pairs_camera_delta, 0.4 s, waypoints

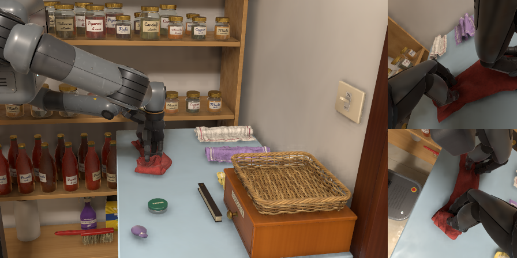R -152 99 1375, -7 95 -30, 4 30 95, 4, tips 18 38 123, 25 59 125, 6 59 125, -13 56 121. L -168 55 1537, -2 93 36, -90 14 -41, 14, tips 17 -31 123, 25 -61 124, 6 -63 124, -13 -57 121. Base. Camera 630, 4 -93 -36

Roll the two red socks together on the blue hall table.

R: position x=+0 y=+0 z=+7 rotation rx=+11.7 ry=+0.6 rz=-0.6 grip=+20 thumb thumb_x=-1 thumb_y=-12 thumb_z=+1 index index_x=+1 index_y=+7 index_z=+0 middle middle_x=+0 middle_y=+7 middle_z=+0 ring ring_x=-1 ring_y=+9 ring_z=+0 | L: position x=+0 y=+1 z=+0 grip=+1 thumb thumb_x=+0 thumb_y=+1 thumb_z=+0 index index_x=+0 index_y=+0 index_z=-1 middle middle_x=+0 middle_y=+0 middle_z=+0 ring ring_x=+0 ring_y=+0 ring_z=+0 | base forward=+0 left=+0 turn_left=+0.0
